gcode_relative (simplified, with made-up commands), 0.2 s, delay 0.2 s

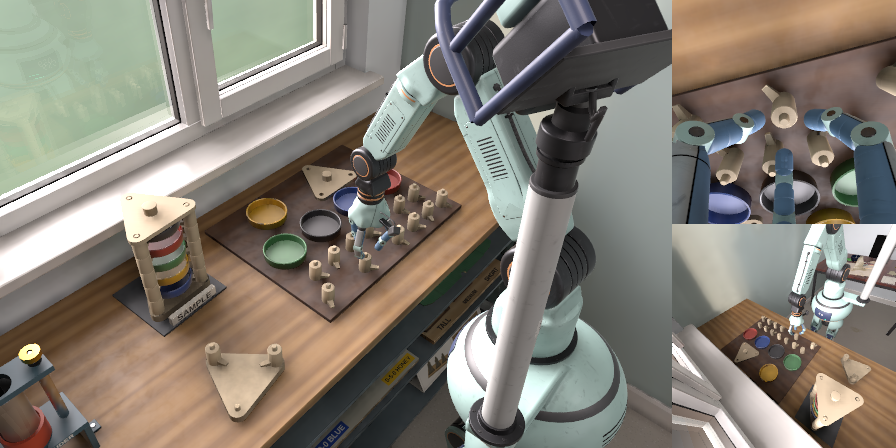R 409 -36 91, 0 1 -100, 68 73 1, 41, tips 0 -28 147, 25 15 147, -24 14 147. Base. Camera -195 761 1041, 50 -56 -66, -74 -67 2

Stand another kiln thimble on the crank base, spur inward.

G91 G1 X0.0 Y0.5 Z-7.1 A-0.4 B0.1 C-2.0 S40.6
